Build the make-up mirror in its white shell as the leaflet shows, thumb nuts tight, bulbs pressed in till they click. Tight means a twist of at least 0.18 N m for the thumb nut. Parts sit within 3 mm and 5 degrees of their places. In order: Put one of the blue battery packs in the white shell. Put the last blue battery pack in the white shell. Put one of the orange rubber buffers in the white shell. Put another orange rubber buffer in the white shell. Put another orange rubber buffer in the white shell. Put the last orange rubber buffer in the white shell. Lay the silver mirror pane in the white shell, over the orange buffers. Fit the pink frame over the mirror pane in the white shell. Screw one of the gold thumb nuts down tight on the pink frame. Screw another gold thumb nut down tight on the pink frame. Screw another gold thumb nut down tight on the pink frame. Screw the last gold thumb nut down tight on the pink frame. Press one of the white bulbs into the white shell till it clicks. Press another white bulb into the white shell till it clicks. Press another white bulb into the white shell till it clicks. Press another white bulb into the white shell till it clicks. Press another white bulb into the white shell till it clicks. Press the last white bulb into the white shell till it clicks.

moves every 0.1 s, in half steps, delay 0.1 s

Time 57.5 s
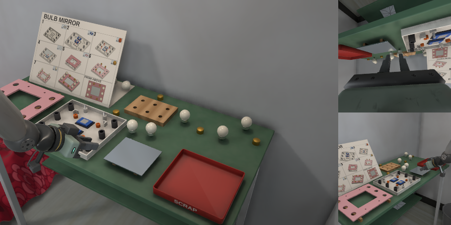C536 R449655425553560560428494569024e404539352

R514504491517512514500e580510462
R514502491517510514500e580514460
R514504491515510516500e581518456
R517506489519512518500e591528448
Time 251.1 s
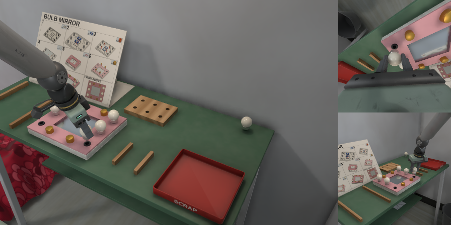C536 R440657439524596518441500580036e390535377

hold
hold
hold
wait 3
R500512500
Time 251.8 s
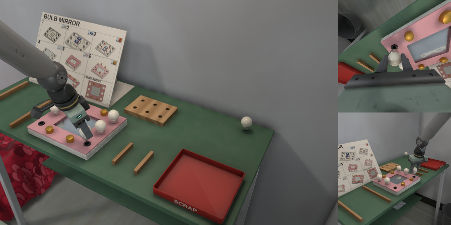C536 R440657439523596517441500580036e390535377

R500522500
R500524502
R500522500
R498520500
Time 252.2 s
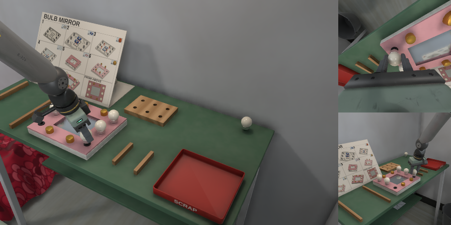C536 R440662439523596517441500580036e391537381

R500518500
R500510500
hold
hold
R500500500
